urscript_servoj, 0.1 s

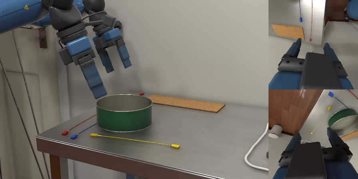R joints -4 15 92 9 -88 143, 590 -142 153, 30 17 -94, -66 74 -8, 94. L joints 4 -18 119 -4 -81 -106, 400 253 110, 34 9 -94, -92 22 -31, 81. Torso joints 786. Camera 1107 -862 389, -48 83 -27, 87 50 -2
servoj([-0.0779, 0.2577, 1.5973, 0.1508, -1.5303, 2.4967]) # right
rq_move(0) # right
servoj([0.0704, -0.3064, 2.0741, -0.0696, -1.4138, -1.8460]) # left
rq_move(35) # left
set_torso([0.786])

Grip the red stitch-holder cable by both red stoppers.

servoj([-0.1363, 0.1147, 1.7314, 0.0956, -1.3312, 2.4123]) # right
rq_move(35) # right
servoj([0.0131, -0.3550, 2.0596, -0.1969, -1.2174, -1.3919]) # left
